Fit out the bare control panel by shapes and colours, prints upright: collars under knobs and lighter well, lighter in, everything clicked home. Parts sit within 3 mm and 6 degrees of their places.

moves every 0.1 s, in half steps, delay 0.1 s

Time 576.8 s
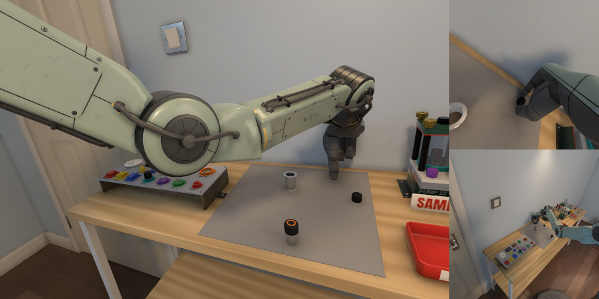C521 R561575400500600500542500591013t519533649i520578651m508552590r487548580e477517329

Rt500504500i501494500
Rt500504500i501493500
Rt500503499i500496498
Rt501507498i501492497m500500497r500500497
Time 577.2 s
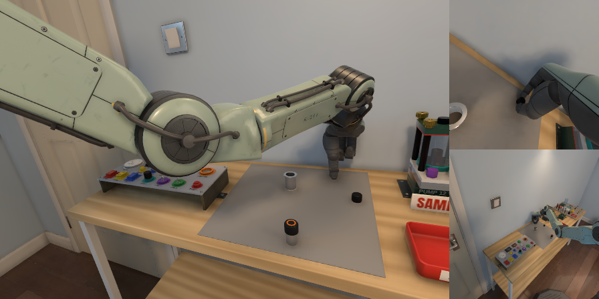C521 R561575400500600500542500591006t519536649i521572651m508552590r487548580e477517329

Rt501511497i501490496m500499496r500500496
Rm500500496
Rt501511497i502489497m500500496r500500497
Rm500500496r500500497
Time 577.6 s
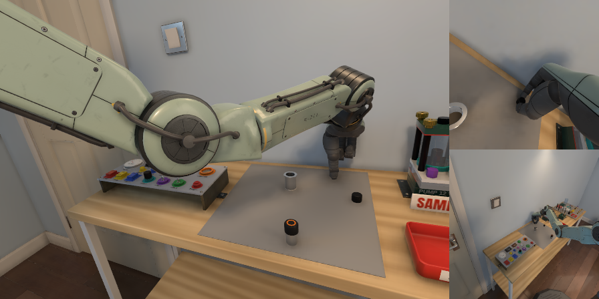C521 R561575400500600500542500591005t520537649i521571650m508552586r487548576e477517329

Rm500500496r500500497
R500496500m500500496r500501497
R500478500m500500496r500501497
R497456501
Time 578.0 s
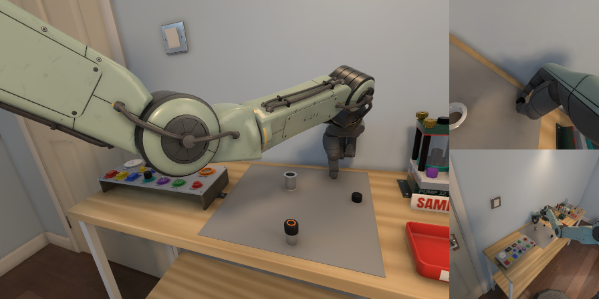C521 R561575400500600500542500591005t520537648i522571651m508552581r487549572e477517329

R486432500m500501497r500501497
R471420498
R447432497
R427452498m500501499r499502499
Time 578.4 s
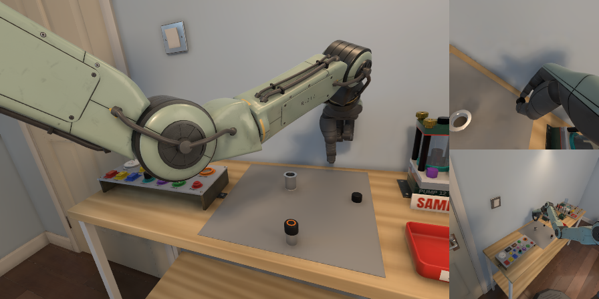C521 R558561400500600500543500590005t520537648i522571651m508553577r487550569e475519329

R410472499
R400486497
R393496495
R393500495
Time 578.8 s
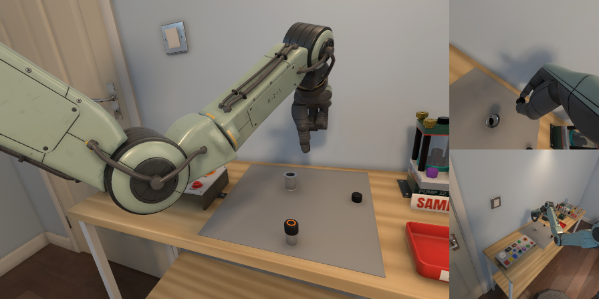C521 R540553399501600501543499590006t520537648i522571651m508554576r486552567e464530327

R392502497
R392502497
R393502495
R393502495
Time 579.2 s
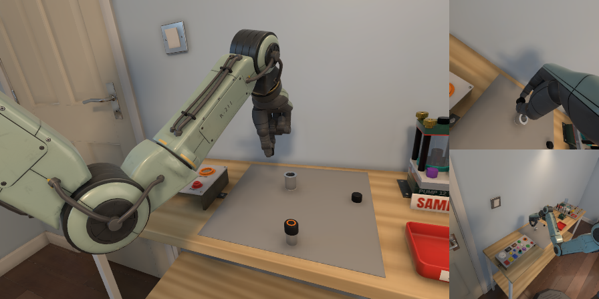C521 R516553398501600501543499590006t520537648i522571651m508554576r486552567e449539323

R392502497
R392502497
R393502495
R393502495
